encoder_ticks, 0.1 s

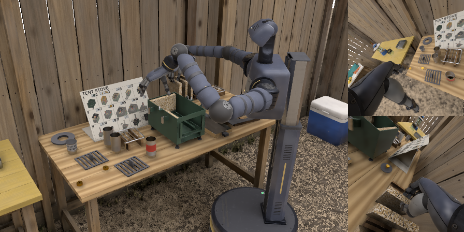R joints 69 72 -72 51 121 -69 -70, 533 -589 886, 0 0 -100, 77 64 0, 15, tips 15 32 124, 20 61 125, 4 62 125, -13 61 122, -28 60 109. L joints 98 51 -61 97 73 -98 40, 566 273 1174, 0 0 -100, -100 0 0, 96, tips 15 12 123, 21 -106 124, 4 -106 125, -13 -107 122, -28 -104 102. Torso joints 651. Base. Camera 383 1766 1836, 6 -89 -46, -100 -7 1
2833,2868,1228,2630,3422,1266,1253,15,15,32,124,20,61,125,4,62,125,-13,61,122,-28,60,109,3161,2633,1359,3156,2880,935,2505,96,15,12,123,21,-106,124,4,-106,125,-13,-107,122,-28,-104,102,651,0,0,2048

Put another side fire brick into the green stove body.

2854,2877,1233,2646,3406,1250,1275,0,18,59,113,20,47,120,4,55,122,-12,55,120,-28,60,109,3161,2636,1360,3158,2881,935,2505,96,15,12,123,21,-106,124,4,-106,125,-13,-107,122,-28,-104,102,651,0,0,2048
